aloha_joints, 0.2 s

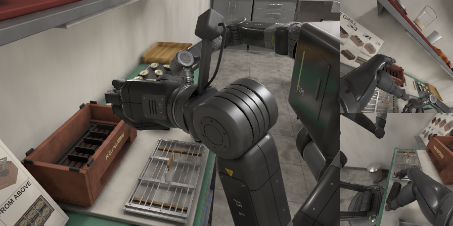R joints 82 62 -95 109 129 -57 -26, 329 -149 920, -53 22 -82, 39 92 0, 92, tips 15 -7 125, 24 100 126, 7 100 125, -10 41 66, -21 39 60. L joints 41 30 15 120 78 -88 74, 447 200 1203, 8 -97 -23, -99 -10 8, 96, tips 15 12 123, 21 -106 124, 4 -106 125, -13 -107 122, -28 -104 102. Torso joints 289. Base. Camera 378 652 1397, 6 -87 -49, -100 -7 -1
[0.720, 0.515, 0.253, 2.098, 1.359, -1.542, 1.299, 1.00, 0.015, 0.012, 0.123, 0.021, -0.106, 0.124, 0.004, -0.106, 0.125, -0.013, -0.107, 0.122, -0.028, -0.104, 0.102, 1.428, 1.075, -1.650, 1.906, 2.243, -0.994, -0.453, 0.96, 0.015, -0.007, 0.125, 0.024, 0.100, 0.126, 0.007, 0.100, 0.125, -0.010, 0.041, 0.066, -0.021, 0.039, 0.060, 0.289, 0.000, 0.000, 0.000]

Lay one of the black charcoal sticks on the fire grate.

[0.720, 0.515, 0.253, 2.098, 1.359, -1.541, 1.299, 1.00, 0.015, 0.012, 0.123, 0.021, -0.106, 0.124, 0.004, -0.106, 0.125, -0.013, -0.107, 0.122, -0.028, -0.104, 0.102, 1.396, 1.065, -1.655, 1.892, 2.232, -0.976, -0.477, 0.95, 0.015, -0.007, 0.125, 0.024, 0.100, 0.126, 0.007, 0.100, 0.125, -0.010, 0.041, 0.066, -0.021, 0.039, 0.060, 0.289, 0.000, 0.000, 0.000]
